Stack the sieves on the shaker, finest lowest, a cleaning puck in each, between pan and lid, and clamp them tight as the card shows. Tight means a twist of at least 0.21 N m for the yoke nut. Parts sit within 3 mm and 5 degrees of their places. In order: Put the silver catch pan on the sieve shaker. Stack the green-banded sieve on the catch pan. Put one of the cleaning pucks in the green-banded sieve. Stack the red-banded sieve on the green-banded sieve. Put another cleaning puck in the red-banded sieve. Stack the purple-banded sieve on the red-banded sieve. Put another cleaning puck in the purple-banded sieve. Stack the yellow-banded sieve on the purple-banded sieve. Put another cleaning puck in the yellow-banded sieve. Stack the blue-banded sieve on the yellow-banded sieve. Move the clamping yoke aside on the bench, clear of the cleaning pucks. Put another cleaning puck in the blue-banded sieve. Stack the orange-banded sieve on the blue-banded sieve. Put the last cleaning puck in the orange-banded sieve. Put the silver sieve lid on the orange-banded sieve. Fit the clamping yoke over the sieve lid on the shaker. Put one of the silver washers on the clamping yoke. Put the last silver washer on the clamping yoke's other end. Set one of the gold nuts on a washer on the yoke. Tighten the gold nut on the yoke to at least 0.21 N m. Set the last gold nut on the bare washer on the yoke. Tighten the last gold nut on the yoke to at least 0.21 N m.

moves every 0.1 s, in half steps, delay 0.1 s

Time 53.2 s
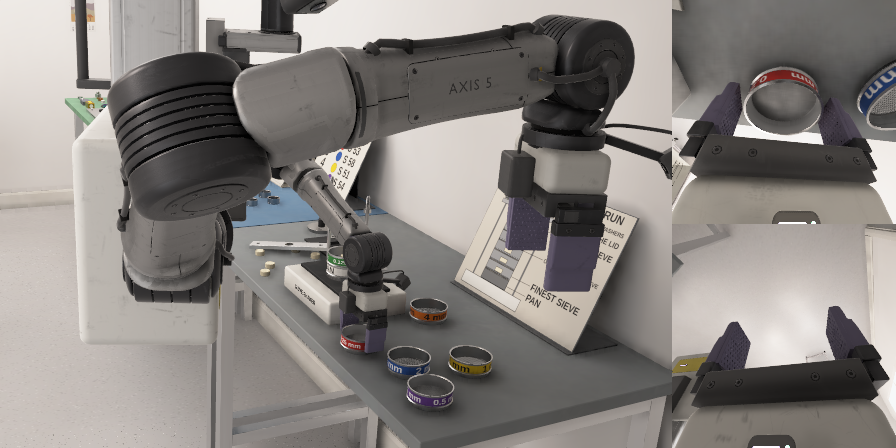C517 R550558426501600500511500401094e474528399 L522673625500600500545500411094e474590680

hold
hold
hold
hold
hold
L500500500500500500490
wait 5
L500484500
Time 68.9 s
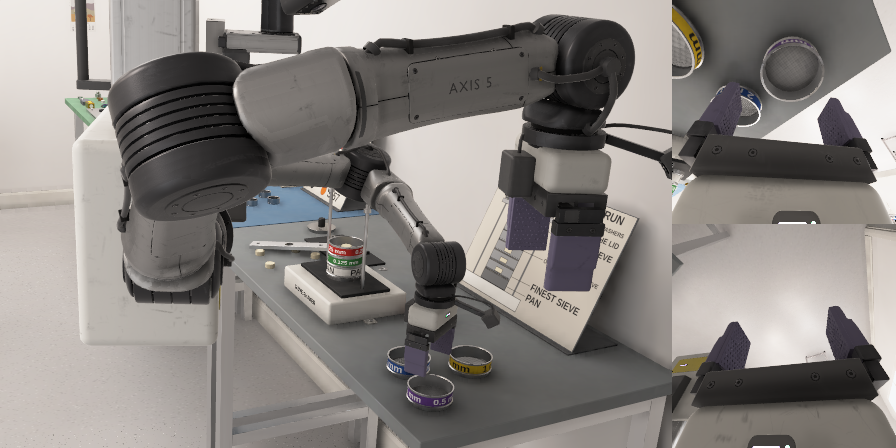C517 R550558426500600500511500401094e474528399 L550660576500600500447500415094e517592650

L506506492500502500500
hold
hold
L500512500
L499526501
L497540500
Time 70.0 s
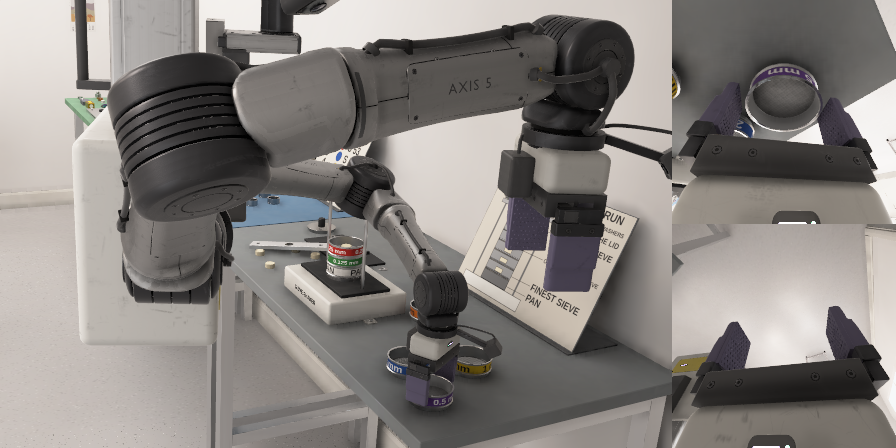C517 R550558426501600500511500401094e474528399 L551672574500600500445500416094e519600645

hold
L499498499500502500480
L499500499
hold
hold
hold
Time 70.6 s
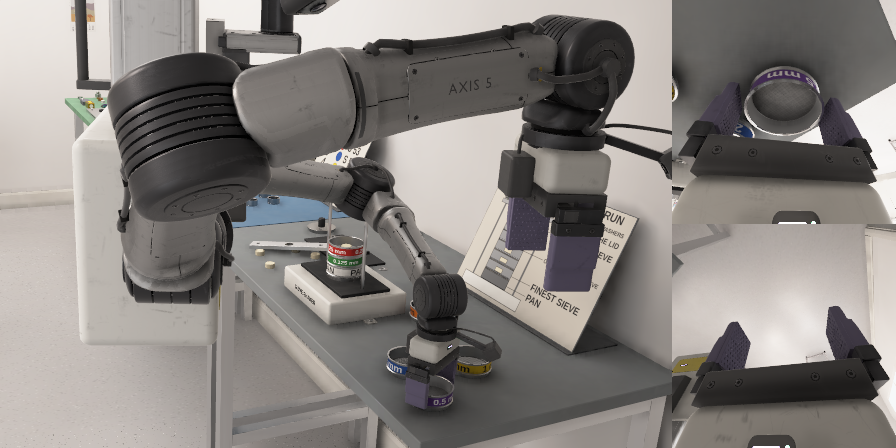C517 R550558426501600500511500401094e474528399 L551673574500600500444500417094e519600645

hold
hold
hold
hold
L500500500500500500490
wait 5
L500484500
L500466503500498500500e500476508
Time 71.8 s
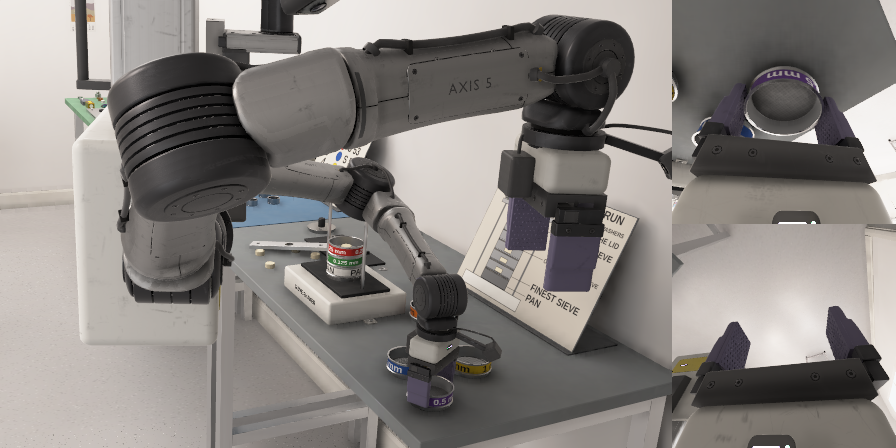C517 R550559426501600500511500401094e474528399 L550673574500600500444500417081e519600645

L491446514500496500500e494462520
L483434528500494500500
L467432549500490500500
L456436566500486500500
L447446578500482500500
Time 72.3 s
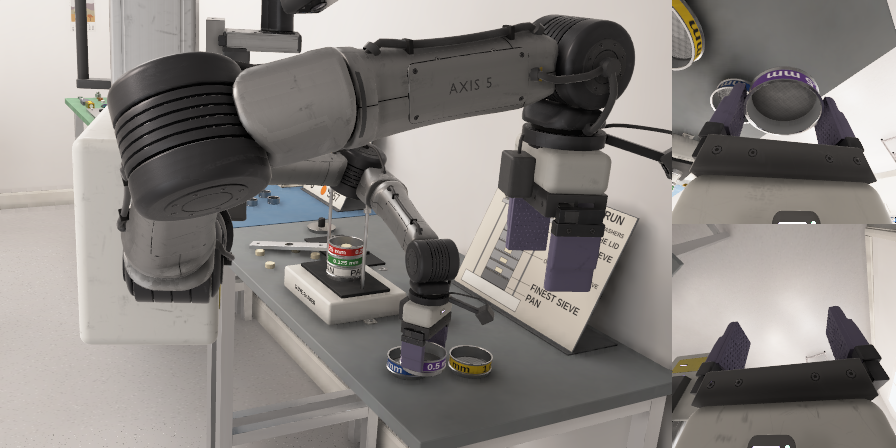C517 R550558426501600500511500401094e474528398 L546657582501600500449500414081e515592652

L446454582500480500500
L444460586501480501500
L444462586500480503500
L444464586499480501500e398470565
L444466589500480500500
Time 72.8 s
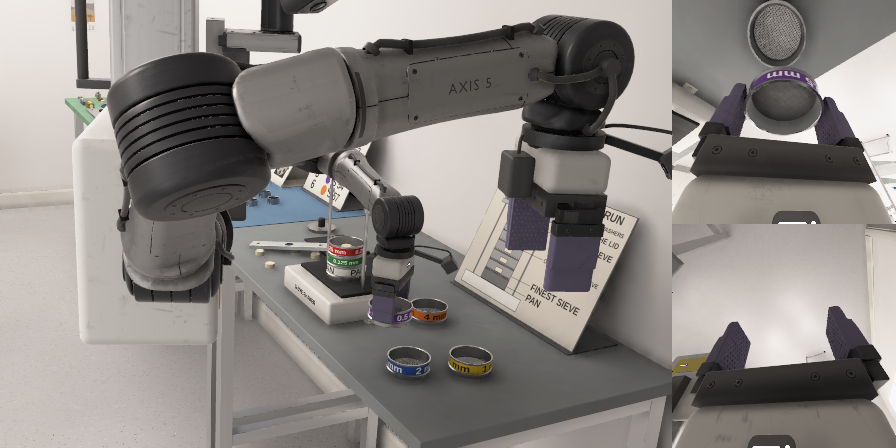C517 R550559426501600500511500401094e474528398 L531646603500600500466500406081e494585672

L444468589501480501500
L446470590501478501500
L447474592500478500500
L447474592500478500500
L450476595501476501500
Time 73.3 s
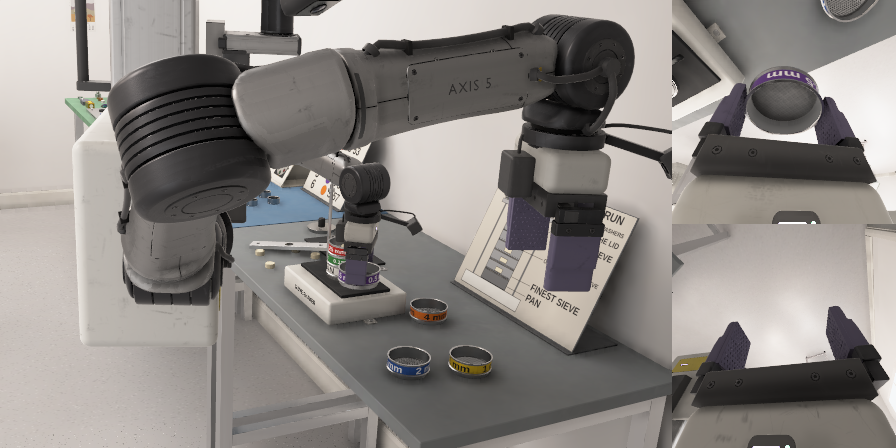C517 R550558426501600500511500401094e474528399 L517638627501600500484500401081e463581684

L454476596501476501500
L460478599500474500500
L464480600500474500500
L470484603501472501500
L480486605501470501500
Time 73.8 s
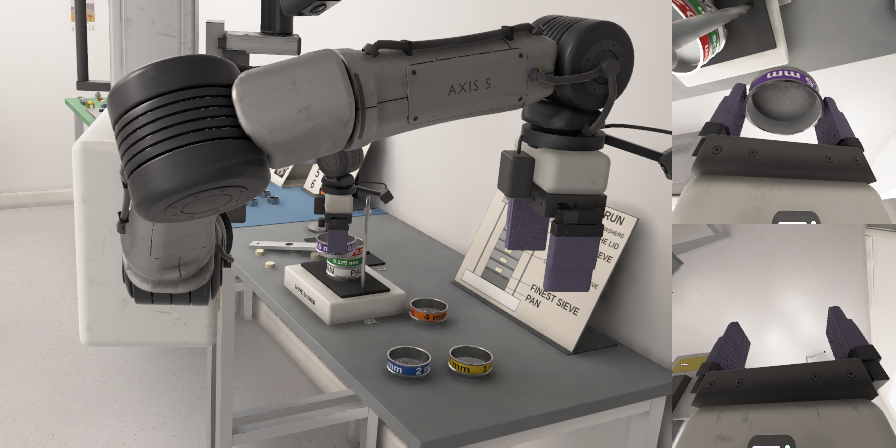C517 R550559426501600500511500401094e474528399 L506632653500600500507500400081e433580685

L495492606500468500500
L509498603501466499500
L528506591501466499500
L542510574501470499500
L544512550501478501500
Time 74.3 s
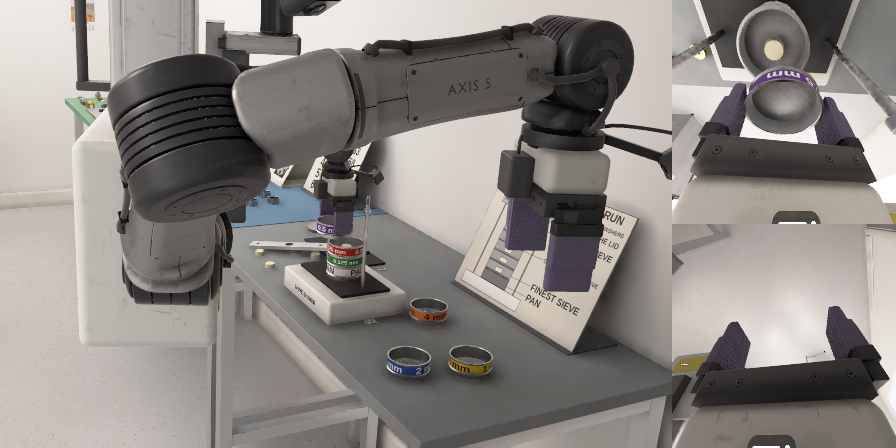C517 R550559426500600500511500401094e474528399 L508632679500600499536499407081e425580684

L535510530501486501500
L518506513
L507502504501498499500
hold
L501500499
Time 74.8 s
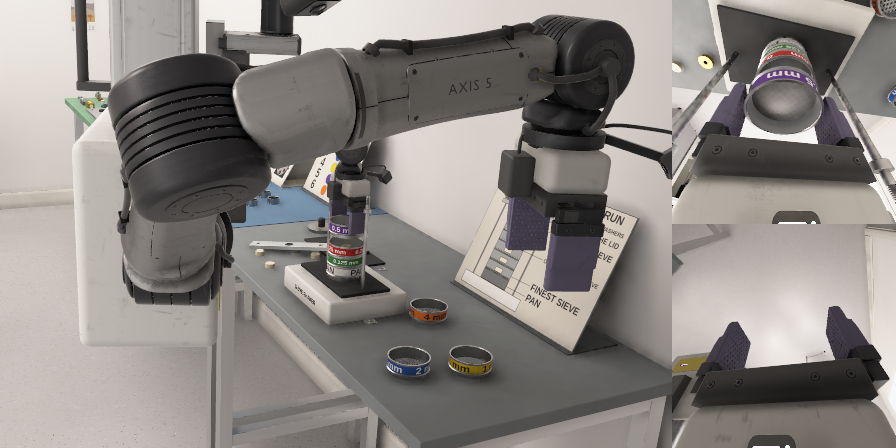C517 R550559426500600500511500401094e474528399 L514633685500600500544500410081e432580685

hold
hold
L500510500
L500520500
L501524499
L501522499
